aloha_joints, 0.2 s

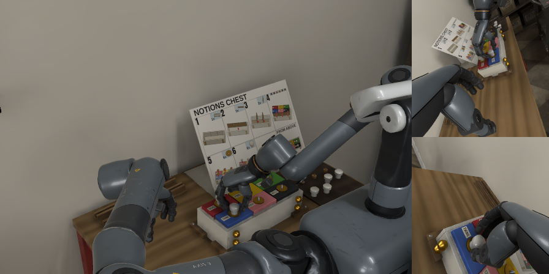R joints 103 62 -110 131 49 -40 75, 495 0 118, 1 -1 -100, 79 61 0, 29, tips 15 24 123, 25 68 124, 6 70 125, -13 42 57. L joints 90 116 -83 136 125 -50 -28, 438 260 209, 1 0 -100, -52 85 0, 66, tips 17 -6 124, 27 -88 125, 6 -88 125, -13 -40 67. Torso joints 591. Base. Camera -333 623 936, 73 -47 -50, -54 -84 0
[1.578, 2.029, -1.450, 2.375, 2.185, -0.881, -0.488, 0.68, 0.017, -0.006, 0.124, 0.027, -0.088, 0.125, 0.006, -0.088, 0.125, -0.013, -0.040, 0.067, 1.804, 1.081, -1.924, 2.283, 0.847, -0.697, 1.313, 0.30, 0.015, 0.024, 0.123, 0.025, 0.068, 0.124, 0.006, 0.070, 0.125, -0.013, 0.042, 0.057, 0.591, 0.000, 0.000, 0.000]

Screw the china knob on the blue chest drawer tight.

[1.578, 2.028, -1.450, 2.375, 2.183, -0.881, -0.486, 0.69, 0.017, -0.006, 0.124, 0.028, -0.088, 0.125, 0.006, -0.088, 0.125, -0.013, -0.040, 0.067, 1.803, 1.083, -1.923, 2.282, 0.851, -0.694, 1.313, 0.29, 0.016, 0.024, 0.123, 0.025, 0.068, 0.124, 0.006, 0.070, 0.125, -0.014, 0.041, 0.062, 0.591, 0.000, 0.000, 0.000]
